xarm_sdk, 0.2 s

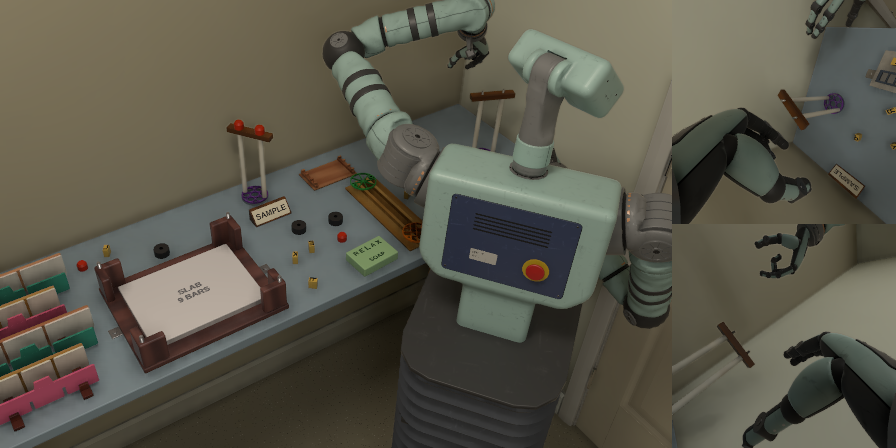R 472 32 168, 85 35 -39, 30 28 91, 81, tips 13 -10 103, 18 89 104, 3 90 105. L 477 235 333, 12 55 -83, -73 62 30, 26, tips 13 -13 104, 13 -66 106, 5 -36 62. Base. Camera -1103 -78 1221, 70 28 -66, 37 -93 0
right.set_servo_cartesian([472.5, 32.2, 168.4, 113.3, 7.7, 115.8])
right.set_gripper_position(850)
right.move_thumb(12.6, -10.4, 103.3)
right.move_index(17.8, 89.0, 104.3)
right.move_middle(3.4, 89.7, 105.3)
left.set_servo_cartesian([477.4, 235.0, 333.1, 160.2, 28.1, -139.9])
left.set_gripper_position(276)
left.move_thumb(12.7, -12.6, 104.0)
left.move_index(12.8, -66.4, 105.6)
left.move_middle(5.5, -36.4, 62.0)
base.move(0.0, 0.0, 0.0)

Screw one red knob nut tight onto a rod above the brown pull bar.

right.set_servo_cartesian([472.6, 32.5, 168.6, 113.3, 7.7, 115.8])
right.move_thumb(12.6, -10.3, 103.3)
right.move_middle(3.4, 89.6, 105.3)
left.set_servo_cartesian([476.0, 278.1, 325.5, 161.3, 28.2, -131.1])
left.set_gripper_position(272)
left.move_thumb(12.8, -12.6, 104.0)
left.move_index(12.8, -66.2, 105.5)
left.move_middle(5.5, -36.4, 62.1)
base.move(-0.1, 0.1, 0.0)
